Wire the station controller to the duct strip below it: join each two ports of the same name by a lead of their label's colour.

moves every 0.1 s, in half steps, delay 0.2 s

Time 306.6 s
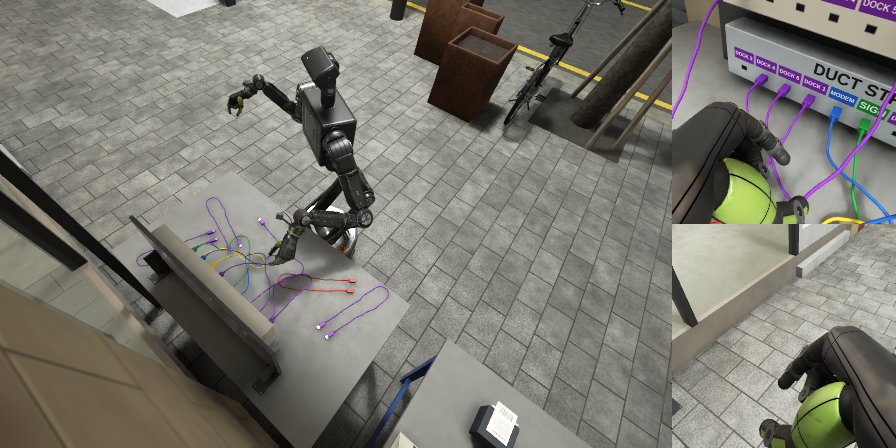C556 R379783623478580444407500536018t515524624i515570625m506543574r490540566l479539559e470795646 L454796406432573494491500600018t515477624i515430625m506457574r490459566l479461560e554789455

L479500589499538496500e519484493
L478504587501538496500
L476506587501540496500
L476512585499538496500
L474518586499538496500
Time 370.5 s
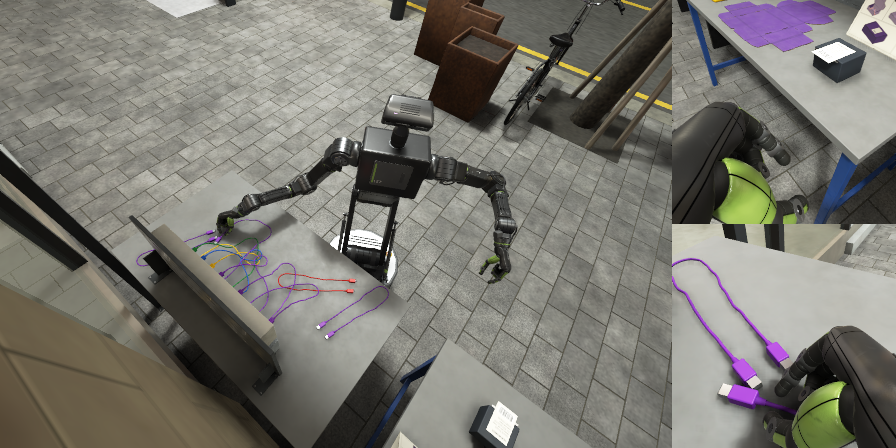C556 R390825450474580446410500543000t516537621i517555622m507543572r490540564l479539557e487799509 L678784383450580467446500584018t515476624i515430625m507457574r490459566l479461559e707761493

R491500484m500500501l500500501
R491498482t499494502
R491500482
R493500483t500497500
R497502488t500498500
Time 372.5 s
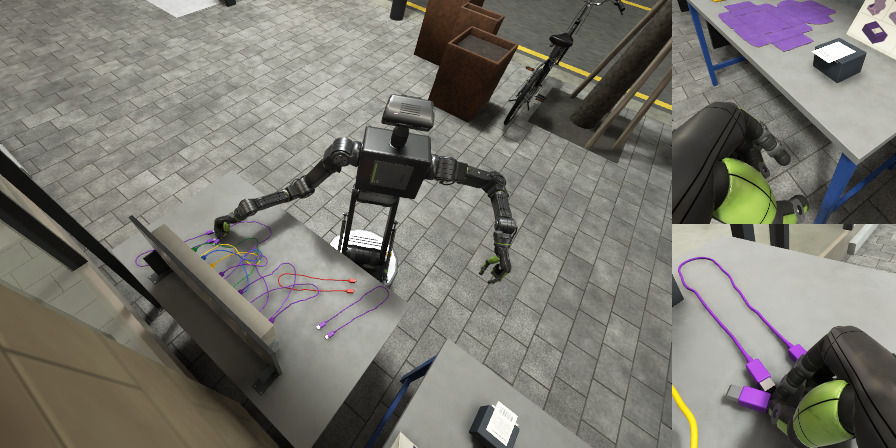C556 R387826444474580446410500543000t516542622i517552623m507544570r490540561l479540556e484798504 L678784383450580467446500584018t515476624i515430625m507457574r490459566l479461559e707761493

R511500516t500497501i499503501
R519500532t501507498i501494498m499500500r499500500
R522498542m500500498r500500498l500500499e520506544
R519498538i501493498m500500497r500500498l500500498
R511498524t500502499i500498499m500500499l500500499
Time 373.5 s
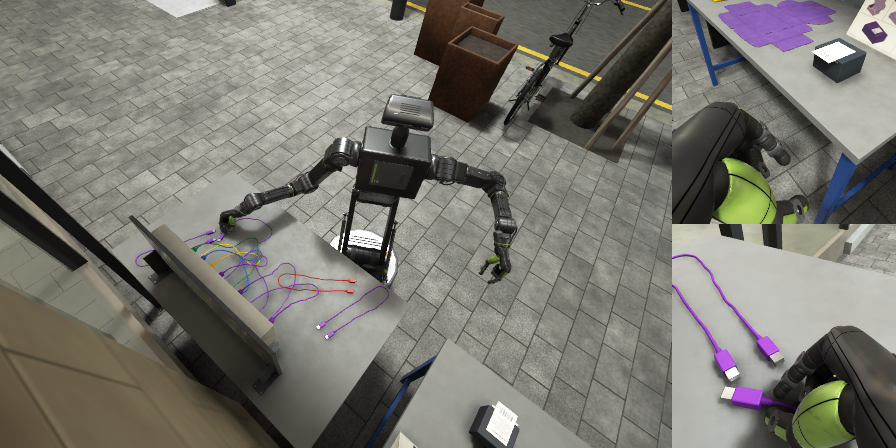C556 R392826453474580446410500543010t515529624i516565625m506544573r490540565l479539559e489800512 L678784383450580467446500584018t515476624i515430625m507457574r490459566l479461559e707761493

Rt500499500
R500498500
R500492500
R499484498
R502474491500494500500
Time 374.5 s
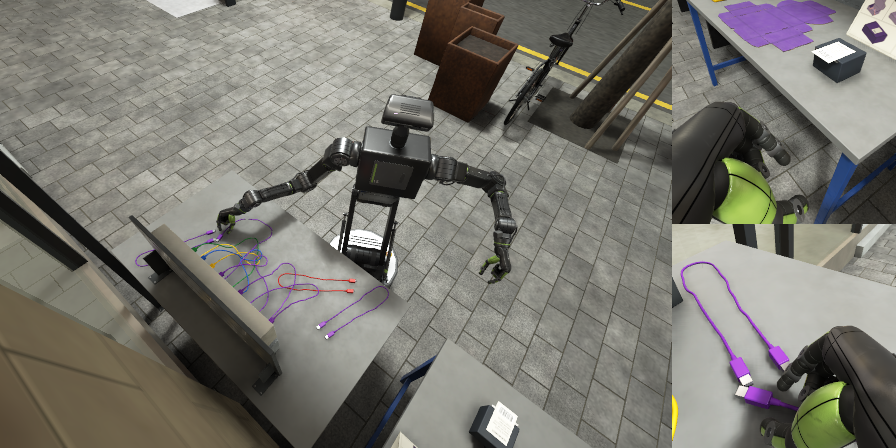C556 R392820451477580445407500538016t515525624i515568625m506544574r490540566l478539560e487798513 L678784383450580467446500584018t515476624i515430625m507457574r490459566l479461559e707761493

R483506490t500504499i500497499
R468512480t501513497i501489497m500500498r500500498l501500498
R474518482t500505499i500496499m500500499r499500500l501500500
R490522492t501513497i502488497m500500498r500500498l500500498
R499522498t499494502i499506502m500500501r500500501l500500501
R500514500t499493502i499506502
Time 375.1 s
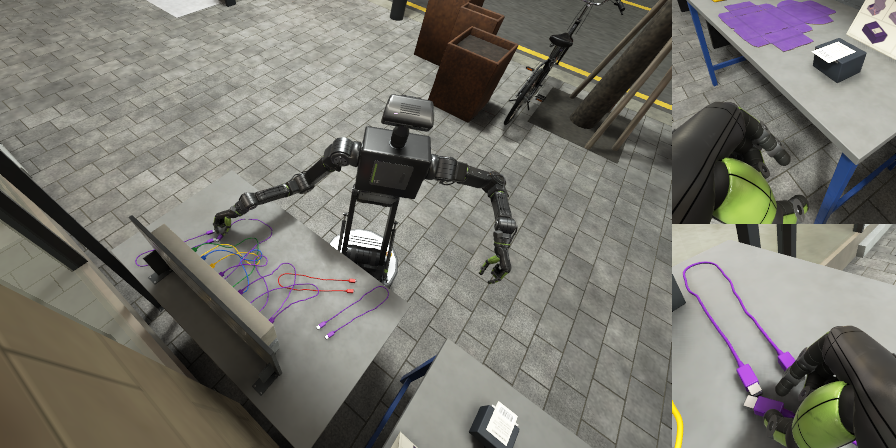C556 R388823448477580445407500538004t516534623i516561623m506544573r490540565l479539559e484797509 L678784383450580467446500584018t515476624i515430625m507457574r490459566l479461559e707761493

R502512501500500500500t499490502m500500502
Ri499504501
Rt500498500i500501500
hold
Rt499505500i500495500
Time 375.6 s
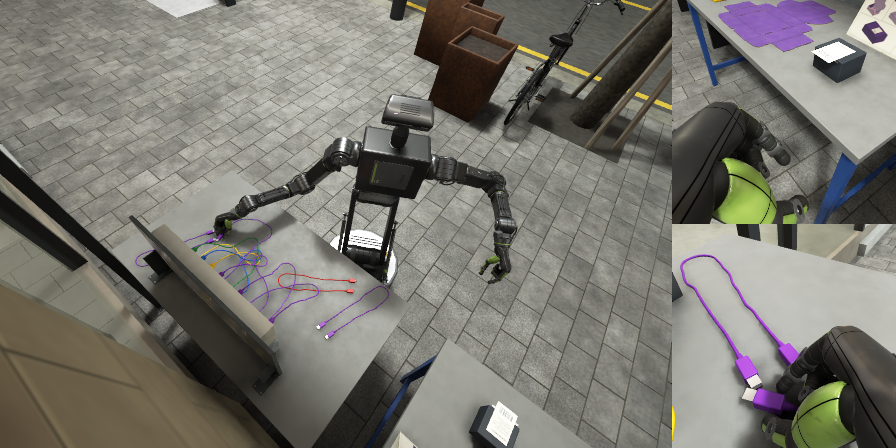C556 R388826448477580444407500538013t516527624i515566625m506544574r490540566l479539559e485798509 L678784383450580467446500584018t515476624i515430625m507457574r490459566l479461559e707761493

Ri500496500
Ri500495500
Rt499504500i500495500
Rt499504500i500495500
Rt499504500i500497500
R498500499t500506498i501493498m500500499
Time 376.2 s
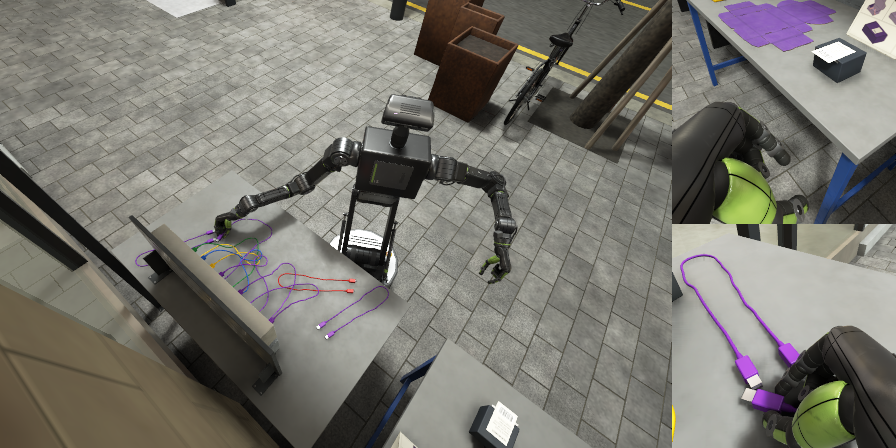C556 R388826448477580444407500538006t516532625i515561626m506544574r490540566l479539559e485798509 L678784383450580467446500584018t515476624i515430625m507457574r490459566l479461559e707761493

Rt501517494i503482493m500500497r500501498l500500498
Rt502528488i505472487r500500497
Rt502522491i504478490m500500497l501500497
R500498500t500513496i502487495m500500497r500500497
Rt501512496m500500497r500500497l501501498
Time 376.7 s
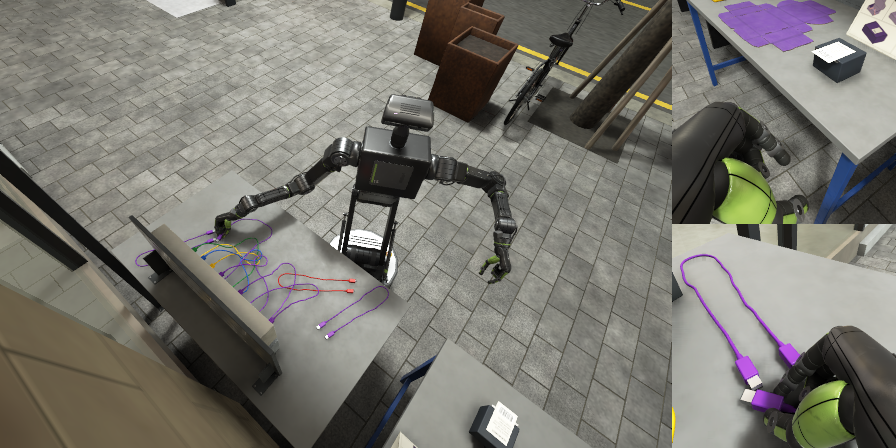C556 R388826448477580444407500538002t516534624i518559626m507544571r490540563l479539557e484798509 L678784383450580467446500584018t515476624i515430625m507457574r490459566l479461559e707761493

Rm500500497l501500498
Rm500500497r500500497l500500498
hold
Rt502512496m500500497r500501497l500500498
R500498500
R500492500m500500497l500501498
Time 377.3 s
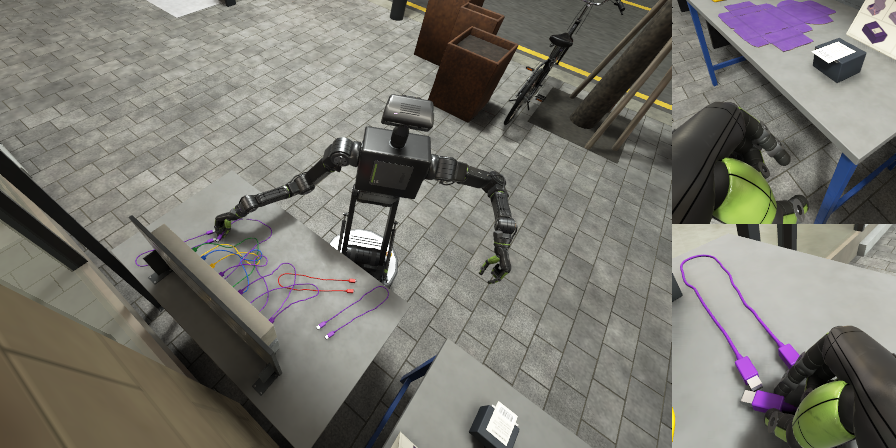C556 R388826448477580444407500538003t515534624i516559625m507544566r490540559l479540554e485798509 L678784383450580467446500584018t515476624i515430625m507457574r490459566l479461559e707761493

R500482500t502513496r499501498
R500468500
R500458500m500501499r499501499l500501499e488490509
R500450500
R499452498
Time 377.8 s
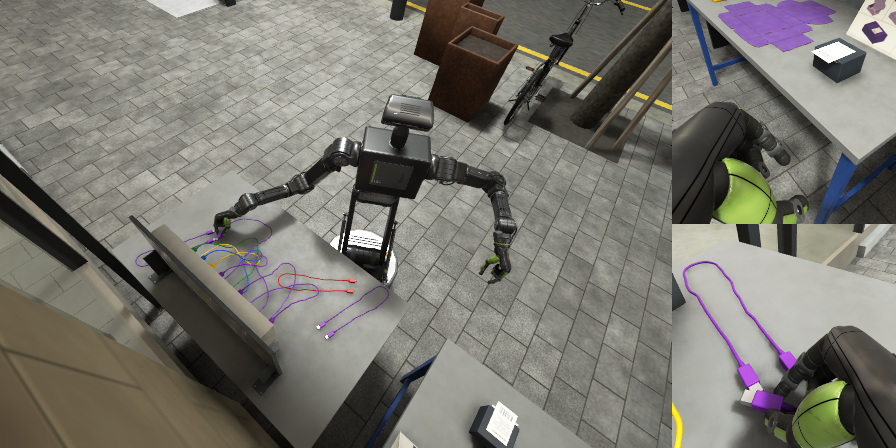C556 R388820448477580444408500538003t515533624i516559625m507544563r490542556l478541552e483796510 L678784383450580467446500584018t515476624i515430625m507457574r490459566l479461559e707761493

R499468498
hold
hold
hold
R509464493
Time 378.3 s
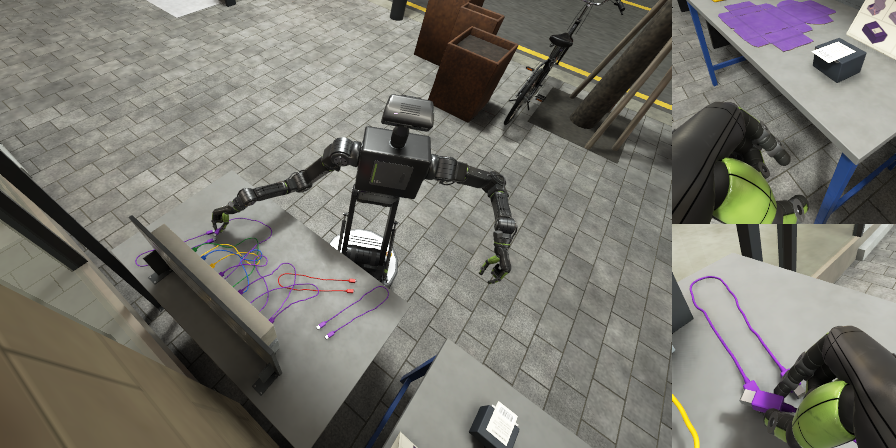C556 R388813448477580444407500538004t515533624i516559625m507545563r490542556l478541551e481795510 L678784383450580467446500584018t515476624i515430625m507457574r490459566l479461559e707761493

R519430485
R531410469t503514496i503486495r500501499e478486489
R542412457t502513496i502487495
R552414446t502514496i502486495
R557422443t502517494i502483493r500501500
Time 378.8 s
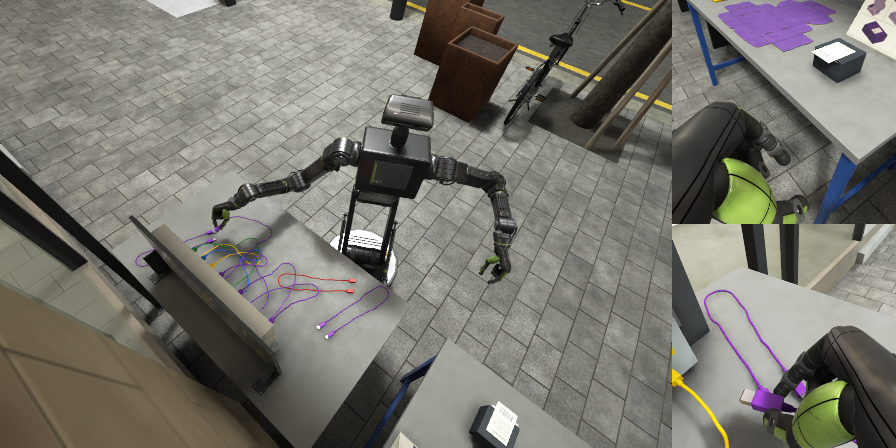C556 R394797442477580444408500538004t516533624i516559625m507545563r490542556l478541551e478793508 L678784383450580467446500584018t515476624i515430625m507457574r490459566l479461559e707761493

R560428438t503521492i504480492
R561432436t503523491i504477490e475480453
R562436433499504498500t503526489i504475488
R564442431500508500500t503523491i501477489
R565446428500508500500t504525489i501474487
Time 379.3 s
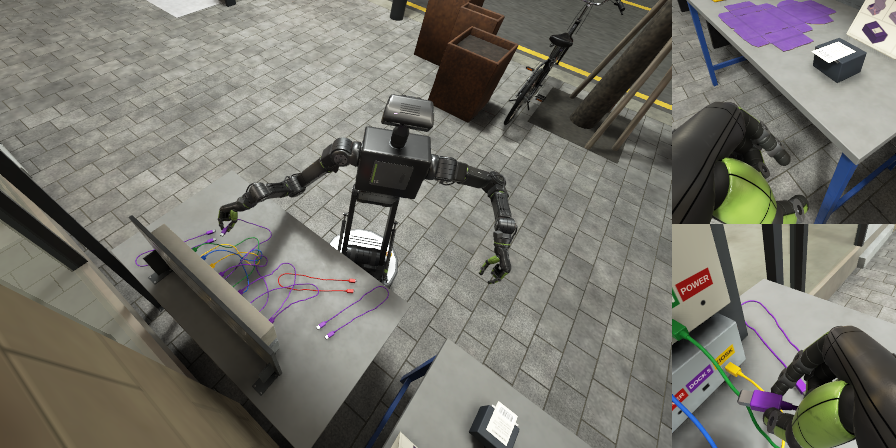C556 R410778425476580445408500540003t516534624i520559625m507545563r490543556l478541551e472789495 L678784383450580467446500584018t515476624i515430625m507457574r490459566l479461559e707761493

R565448426500508500500t505528488i502471486
R566452424499510498500t506528488
R567456419501510498500i504472486
R565462418500510500500e533476393
R564466416500510500500e571488381
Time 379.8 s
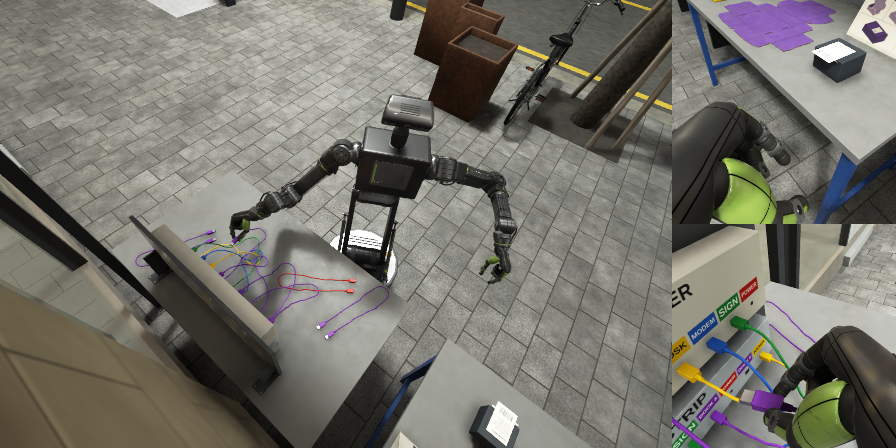C556 R426766408471580447412500548003t516534624i516558625m507545563r490543556l478541551e471783477 L678784383450580467446500584018t515476624i515430625m507457574r490459566l479461559e707761493

R565474414500508500500t503526489i505476489e586488383
R564478410500508500500t502518494i503483494m500500499l500501499e580478399
R558490409500510500500t501512496i502488496e573470418
R553500407498510501500e564464431
R542522405498510501500i502487495
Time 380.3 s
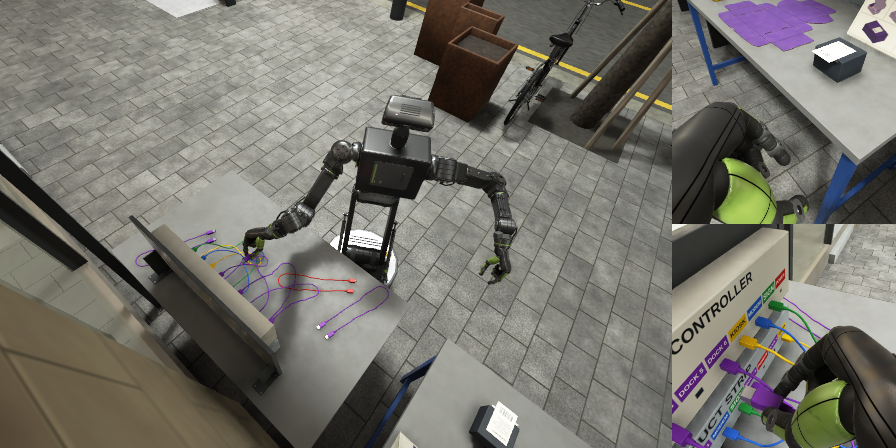C556 R443759384467580451417499555003t518534624i516559625m507545562r490543556l478542551e487778448 L678784383450580467446500584018t515476624i515430625m507457574r490459566l479461559e707761493

R531540409500510500500t501514495i503485494
R515556417499510498500t501517494i503482493l501500501
R500566434498508499500t501520493i504480492m500500501
R490564455498506499500t501523491i504477490
R484550473t502526489i505474488
